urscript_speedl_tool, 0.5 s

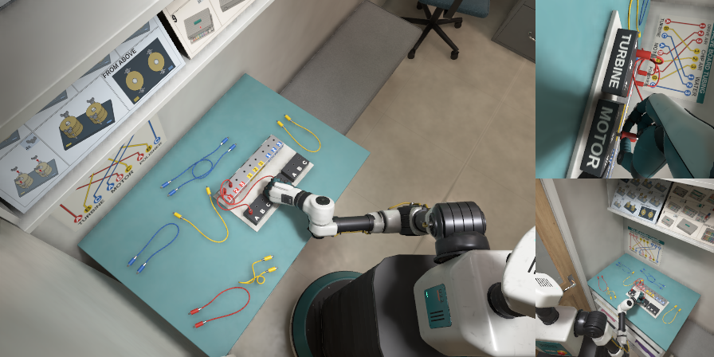R 89 1220 531, -15 52 84, -99 -3 -16, 1, tips 14 35 107, 18 55 109, 6 46 61, -10 44 55, -22 42 50. Base. Camera 1272, 5 91 41, 100 -5 0

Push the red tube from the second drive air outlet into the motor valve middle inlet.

speedl(in_tool([0.023, -0.003, 0.010, 0.00, 0.00, 0.00]), a=5)
rq_move(255)
set_thumb([0.002, 0.024, -0.021])
set_index([0.007, -0.020, -0.023])
set_middle([0.000, 0.000, 0.002])
set_ring([0.000, -0.003, 0.002])
set_little([0.000, 0.000, 0.000])
set_base([0.000, 0.000, 0.000])
